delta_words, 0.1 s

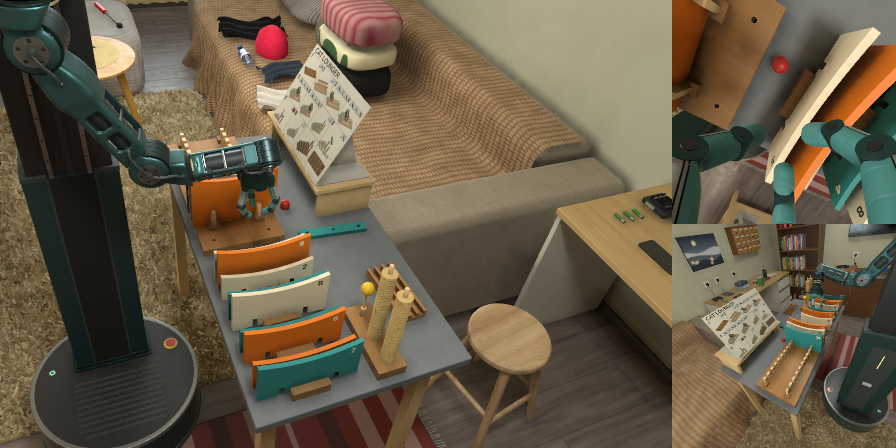R -99 1040 1208, 0 100 1, 39 1 -92, 35, tips 0 -26 152, 22 13 152, -22 13 153. Base. Camera 2014, 8 66 75, 99 -11 0

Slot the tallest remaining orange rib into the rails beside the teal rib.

R right 22 down 24 near 45 tipaway 0t500500500i500500500m500500500 B500500500
